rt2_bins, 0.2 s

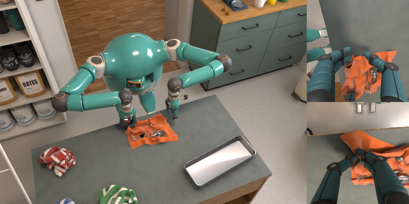R 390 -137 886, -1 0 -100, -1 100 0, 0, tips 0 -7 146, 12 5 148, -12 4 147. L 417 106 918, -1 0 -100, 100 -3 -1, 30, tips 0 24 145, 12 -23 147, -12 -23 147. Base. Camera 1274 -280 2101, -62 20 -76, 32 95 -1

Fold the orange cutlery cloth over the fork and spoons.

0 128 128 128 128 128 128 255 128 128 128 128 128 128 128 128 128 129 129 132 128 128 128 195 128 128 128 128 128 128 128 128 128 128 128 128
